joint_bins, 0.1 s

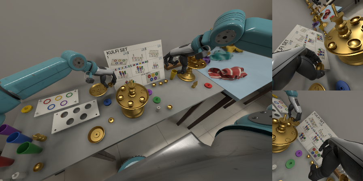R joints 42 96 -21 132 84 -64 32, 406 -350 253, 0 0 -100, 98 20 0, 34, tips 15 13 110, 15 81 111, 6 43 75. L joints 90 14 -86 75 88 -54 -9, 550 -47 144, -1 0 -100, -38 93 1, 23, tips 15 -28 124, 24 -66 125, 6 -65 125. Torso joints 299. Base. Head -24 50. Camera 142 -32 530, 59 -27 -76, -41 -91 0

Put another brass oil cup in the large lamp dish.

128 128 128 128 128 128 128 91 128 128 128 128 128 128 128 128 128 134 117 125 119 135 129 127 21 128 128 128 128 128 128 128 128 128 128 128 128 128 128 128
